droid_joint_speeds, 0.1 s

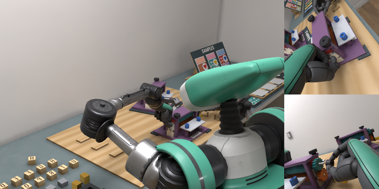R joints 46 39 15 62 119 -85 -21, 594 -374 900, 2 97 -24, 87 10 48, 0, tips 15 41 123, 15 67 124, 7 45 63, -10 43 56, -22 42 50. L joints 124 19 -100 90 104 -49 4, 538 -110 892, 0 1 -100, -40 92 1, 0, tips 35 -65 103, 21 -42 64, 6 -40 64, -10 -37 58, -22 -37 54. Torso joints 123. Base. Camera -492 747 1566, 76 -54 -37, -58 -82 2

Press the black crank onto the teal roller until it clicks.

[0.20, 0.11, -0.20, -0.11, -0.11, -0.14, 0.02, 1.00, 0.000, 0.000, 0.000, 0.000, 0.000, 0.000, 0.000, 0.000, 0.000, 0.000, 0.000, 0.000, 0.000, 0.000, 0.000, 0.00, 0.00, 0.00, 0.00, 0.00, 0.00, 0.00, 1.00, 0.000, 0.000, 0.000, 0.000, 0.000, 0.000, 0.000, 0.000, 0.000, 0.000, 0.000, 0.000, 0.000, 0.000, 0.000, 0.000, 0.000, 0.000, 0.00]
